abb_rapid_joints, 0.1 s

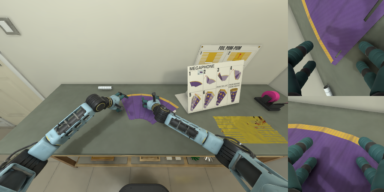R joints 40 26 -63 94 -9 -46 152, 628 -36 28, 89 26 -38, 29 -96 1, 69, tips 19 -43 131, 19 42 131, -19 43 131, -19 -42 131. L joints 31 41 -37 108 41 -58 10, 585 147 45, 66 -35 -67, -55 38 -74, 69, tips 19 42 131, 19 -43 131, -19 -43 131, -19 43 131. Torso joints 578. Base. Head 0 43. Camera 133 0 523, 73 0 -68, 0 -100 0
T_ROB_R: MoveAbsJ [39.7,26.2,-62.5,94.4,-8.8,-45.8,152.0], vmax, fine, tool0;
T_ROB_R: g_MoveTo 69.2;
T_ROB_R: Set_thumb [18.6,-43.0,131.3];
T_ROB_R: Set_index [18.6,42.4,131.2];
T_ROB_R: Set_middle [-18.6,42.7,131.0];
T_ROB_R: Set_ring [-18.6,-41.6,130.7];
T_ROB_L: MoveAbsJ [30.7,40.9,-37.0,107.5,40.7,-58.2,10.2], vmax, fine, tool0;
T_ROB_L: g_MoveTo 68.7;
T_ROB_L: Set_thumb [18.6,42.3,131.2];
T_ROB_L: Set_index [18.6,-42.6,131.1];
T_ROB_L: Set_middle [-18.6,-42.7,131.1];
T_ROB_L: Set_ring [-18.6,43.3,131.1];
Set_torso [577.6];
Set_base [0.0,0.0,0.0];
Set_head [0.0,43.0];

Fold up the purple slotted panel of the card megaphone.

T_ROB_R: MoveAbsJ [39.9,26.0,-63.2,93.5,-8.9,-46.1,151.2], vmax, fine, tool0;
T_ROB_R: g_MoveTo 69.8;
T_ROB_R: Set_thumb [18.6,-43.3,131.3];
T_ROB_R: Set_index [18.6,42.7,131.2];
T_ROB_R: Set_middle [-18.6,42.6,131.5];
T_ROB_R: Set_ring [-18.6,-44.4,130.9];
T_ROB_L: MoveAbsJ [31.4,39.7,-37.5,106.7,40.0,-58.5,10.3], vmax, fine, tool0;
T_ROB_L: g_MoveTo 70.1;
T_ROB_L: Set_thumb [18.6,43.1,130.4];
T_ROB_L: Set_index [18.6,-42.8,130.5];
T_ROB_L: Set_middle [-18.6,-42.8,130.5];
T_ROB_L: Set_ring [-18.6,43.2,130.6];
Set_base [0.1,0.2,0.0];
